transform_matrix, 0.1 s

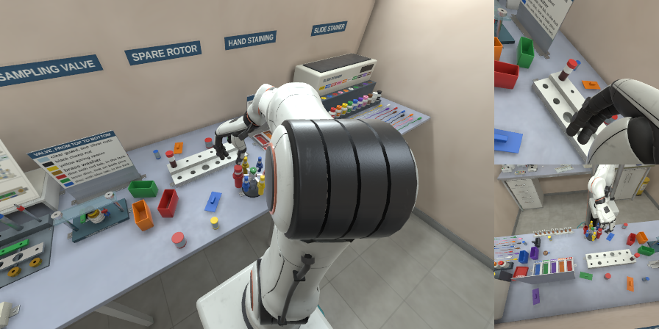R 515 -123 193, -1 2 -100, 90 43 0, 47, tips 21 32 176, 34 100 178, 9 100 178, -14 58 85, -31 57 77. Base. Head -32 45. Camera 9 113 702, 60 -37 -70, -52 -85 0
matrix: -0.429 0.903 -0.009 0.515 0.903 0.429 0.024 -0.123 0.026 0.002 -1.000 0.193; gripper: 0.047; thumb: 0.021 0.032 0.176; index: 0.034 0.100 0.178; middle: 0.009 0.100 0.178; ring: -0.014 0.058 0.085; little: -0.031 0.057 0.077
base: 0.000 0.000 0.000
head: -0.551 0.781

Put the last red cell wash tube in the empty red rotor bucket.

matrix: -0.308 0.951 -0.012 0.555 0.951 0.308 0.018 -0.089 0.021 -0.006 -1.000 0.189; index: 0.034 0.101 0.178; middle: 0.009 0.101 0.178; ring: -0.014 0.057 0.091; little: -0.031 0.057 0.080
